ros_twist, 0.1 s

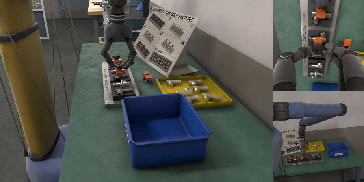R 429 -326 95, 0 0 -100, 99 16 0, 43, tips 0 -34 177, 15 32 178, -15 32 178. Base. Camera 485 -1256 456, 2 88 -47, 100 -2 0

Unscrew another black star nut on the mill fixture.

twist: {linear: {x: -0.003, y: 0.000, z: 0.000}, angular: {x: 0.00, y: 0.00, z: -0.93}}
gripper: {position: 0.032}
thumb: {thumb_x: 0.000, thumb_y: 0.054, thumb_z: 0.000}
index: {index_x: 0.000, index_y: -0.056, index_z: 0.000}
middle: {middle_x: 0.000, middle_y: -0.055, middle_z: 0.000}
cmd_vel: {linear: {x: 0.000, y: 0.000}, angular: {z: 0.00}}
